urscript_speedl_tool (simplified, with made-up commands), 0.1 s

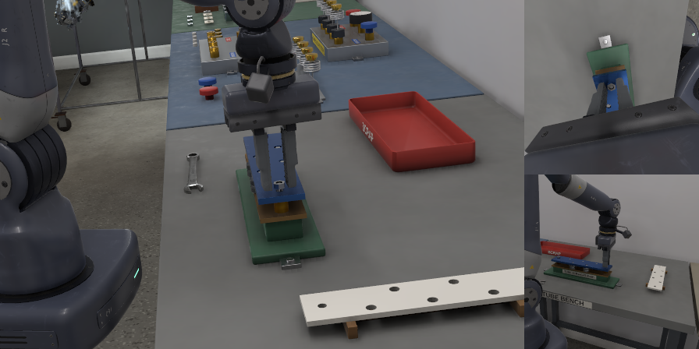R -13 364 1005, 0 100 0, -98 0 -18, 19. Base. Camera 454, -3 34 94, 100 9 0

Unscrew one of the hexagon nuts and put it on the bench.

speedl(in_tool([0.000, 0.000, 0.000, -0.01, 0.00, 2.04]), a=5)
rq_move(211)
set_base([0.000, 0.000, 0.00])
